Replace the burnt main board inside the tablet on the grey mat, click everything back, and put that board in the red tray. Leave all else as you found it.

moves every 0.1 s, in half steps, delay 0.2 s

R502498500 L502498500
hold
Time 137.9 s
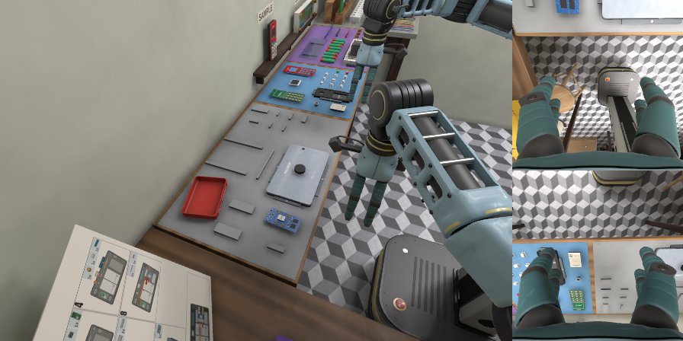C547 R574606438500600500457500410112t519434631i519566631m481566631r481434631e643561468 L549610340500600500543500590112t519566631i519434631m481434631r481566631e564566266

hold
R502500498
L502500498
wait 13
R502498498500498500500t500501500i500499500m500499500r500501500 L502498500500498500500t500499500i500501500m500501500r500499500
R505500485500482502500t500512500i500488500m500488500r500512500 L503498496500482498500t500488500i500512500m500512500r500488500
R506502469500464502500 L505498493501464496500
R508506447500444502500t500511500i500489500m500489500r500511500 L506498489501444494500t500489500i500511500m500511500r500489500
R511510429500430502500t500511499i500490499m500490499r500510499 L507498485503430494500t500489500i500511500m500511500r500489500
R515512411499422504500t500511497i500490499m500490499r500511499 L507498483503422493500t500489497i500511499m500511499r500489499
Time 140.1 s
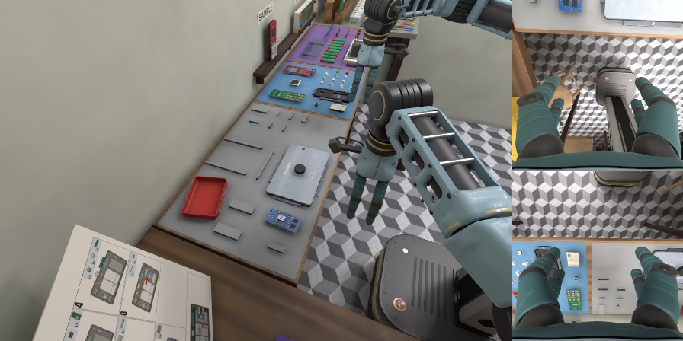C547 R574606436500600500467500406095t519445631i519556632m481556632r481444632e643561468 L549610340501600500533499594095t519555631i519444631m481444631r481556631e565566265

R515516399499418504500t500511492i500489495m500489495r500511495 L510498481501418492500t500489493i500511495m500511495r500489495
R516518391497418504500t500516484i500488488m500488488r500512488 L510496481501418492500t500486485i500511488m500511488r500489488
R517520389498418502500t500515483i500483482m500483482r500517482 L512496480501418492500t500492489i500515484m500515484r500485484
R517522389498418502500t500511488i500486484m500486484 L510496479501418492500t500495493i500505492m500505492r500495492
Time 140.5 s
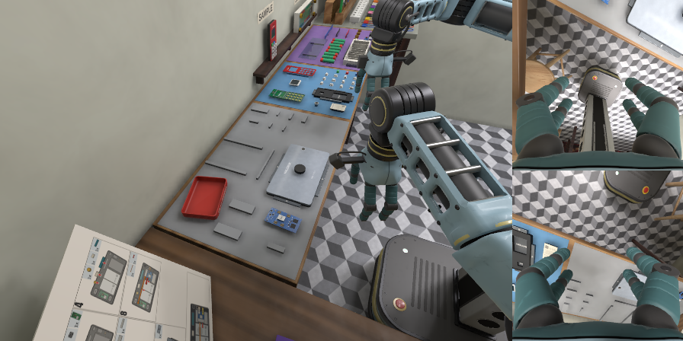C547 R575608422498600500508500400069t519459626i519544629m481544629r481457629e638562465 L550610337505600503492497600069t519542627i519456629m481456629r481544629e567566262

R517522389497418504500i500495494m500495494r500505494 L512498480502418490500t500495495i500505493m500505493r500494493
R515526397497418504500i500496495m500496495r500504495 L510498481502418490500t500497499i500502500m500502500r500498500
R515528409497418504500t500505498i500493497m500493497r500507497 L509498483501420492500t500489496i500516495m500516495r500484495
R513528429497424504500t500501500i500498497m500498497r500502497 L508498487501426492500t500496498i500506498m500506498r500494498
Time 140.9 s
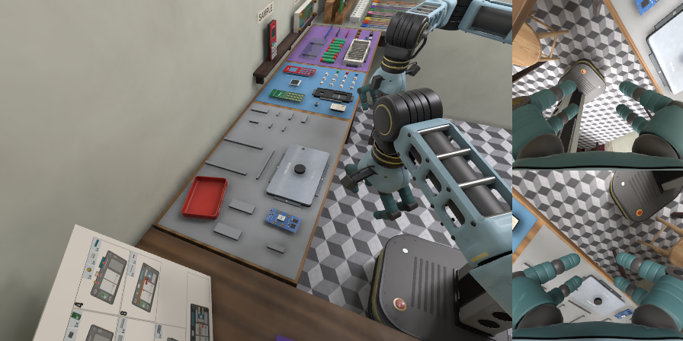C547 R578612404498600498551499414041t519473612i519530614m481530614r481470615e631564460 L551610334507600507449498586050t519532616i519466617m481466617r481534617e570566257

R510528449497436504500t500504498i500493497m500493497r500507497 L508498489501436494500t500491496i500515494m500515494r500486494
R507520471500456502500t500498501i500502500m500502500r500498500 L505498493501456496500t500504500i500495499m500495499r500505499
R505512487500476502500r500498500 L505498497500476498500t500505501
Rt500497501
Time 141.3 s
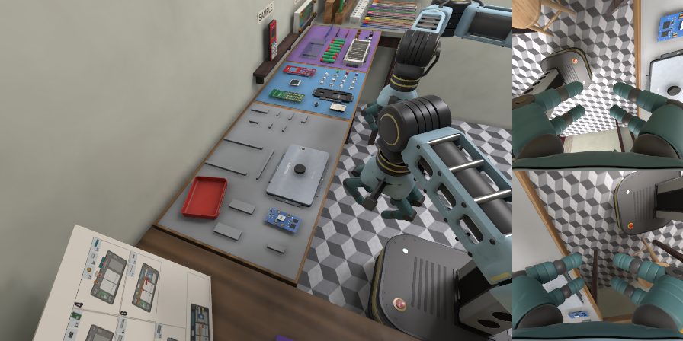C547 R579616393497600496580500441032t519476610i519524611m481524611r481476611e627566456 L552610332508599511420500560030t519524613i519478614m481478614r481522614e573566254

hold
L502498500
hold
hold
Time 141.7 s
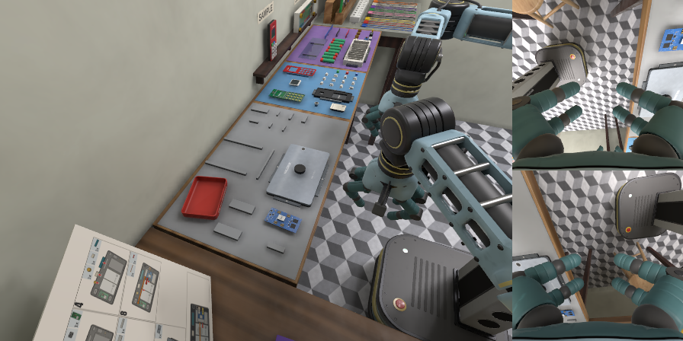C547 R579617392497600496584500446038t519473611i519527612m481527612r481473611e626567456 L553610332508599512416500554044t519530614i519470614m481470614r481530614e573566254

hold
R504498501 L504496501
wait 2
L504498501
hold
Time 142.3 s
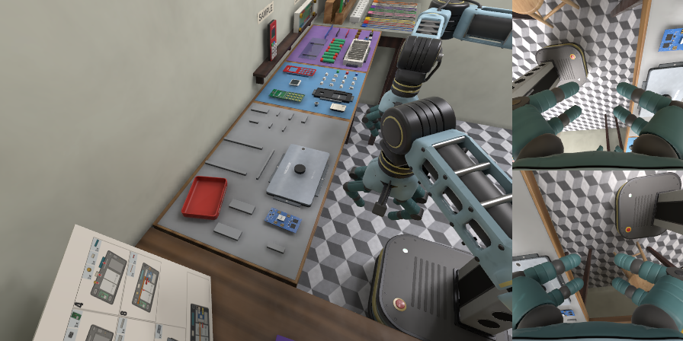C547 R580617392497600496584500446038t519473611i519527612m481527612r481473611e626567456 L553609332508599512416500554044t519530614i519470614m481470614r481530614e573566254

hold
B503501501
B510504504
B522509508
R498500502 B534514513
B544518516
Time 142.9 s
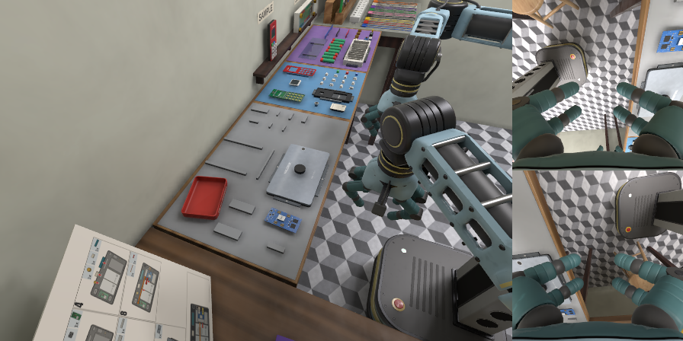C547 R576617391497600496585501447038t519473611i519527612m481527612r481473611e621567456 L550609331507599512415500553044t519530614i519470614m481470614r481530614e570566253

B550521519
B555523520
B556524521
B554523521
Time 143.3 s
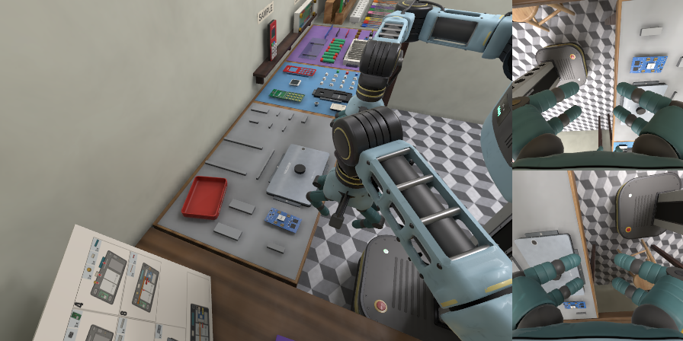C547 R551617388497600495587500451038t519473611i519527612m481527612r481473611e595567454 L528609326507599512413500549044t519530614i519470614m481470614r481530614e554566250

B550521519
B543518517
B534514513
B523509509
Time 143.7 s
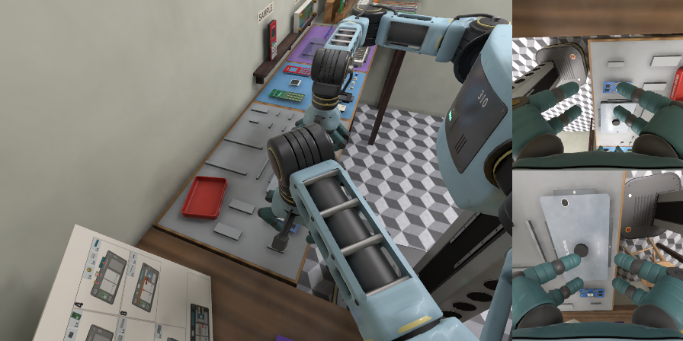C547 R527617382498600495590500456038t519473611i519527612m481527612r481473611e566567451 L507610319506599512410500544044t519530614i519470614m481470614r481530614e537566244

B512504504
hold
hold
hold
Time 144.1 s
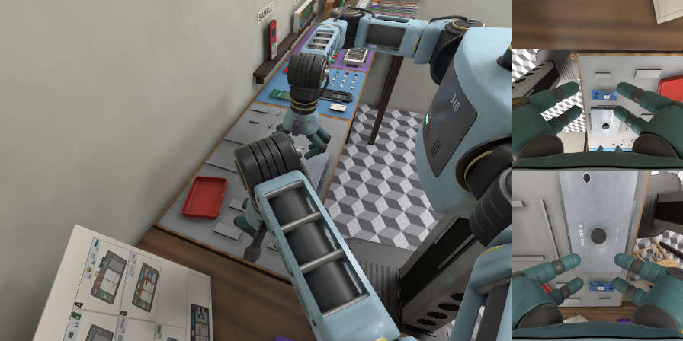C547 R519617381498600495591500458038t519473611i519527612m481527612r481473611e558567450 L501609317506599512409500542044t519530614i519470614m481470614r481530614e532566243

hold
hold
hold
hold
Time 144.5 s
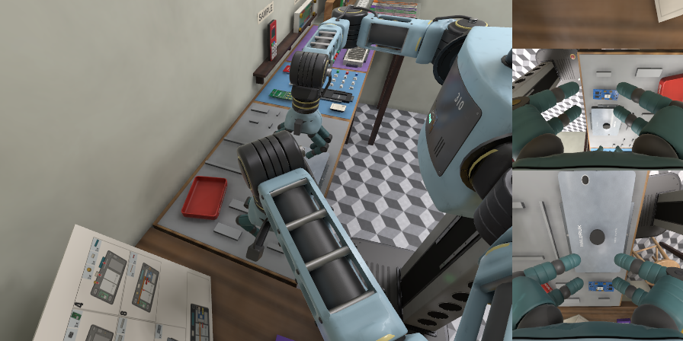C547 R520617381498600495591500458038t519473611i519527612m481527612r481473611e558567450 L501609317506599512409500542044t519530614i519470614m481470614r481530614e532566243

hold
hold
hold
R502516500 Lt500493495i500506495m500506495r500494495
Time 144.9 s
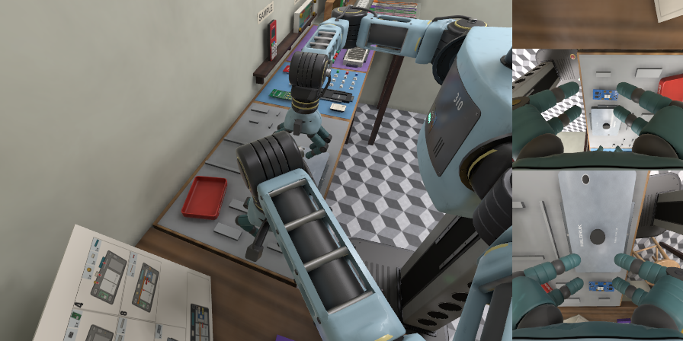C547 R520617381498600495591500458038t519473611i519527612m481527612r481473611e558567450 L501609317506599512409500542044t519530614i519470614m481470614r481530614e532566243

R502534498 Lt500491495i500509495m500509495r500491495
R504558499
R504572499 Lt500492499i500508498m500508498r500492498
R504572499 Lt500494499i500506499m500506499r500494499
R504564499 Lt500497499i500503499m500503499r500497499
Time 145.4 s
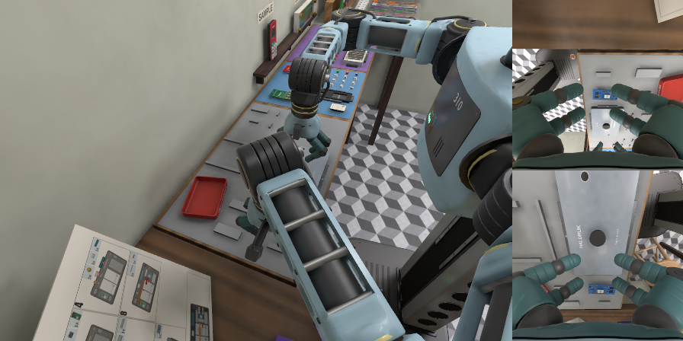C547 R520623380498600495591500458038t519473611i519527612m481527612r481473611e558570450 L501609317506599512409500542028t519522610i519478610m481478610r481522610e532566243

R502542498 Lt500495497i500508496m500508496r500492496
Lt500500499i500501499m500501499r500499499
Lt500495498i500507496m500507496r500493496
Lt500501502i500499502m500499502r500501502
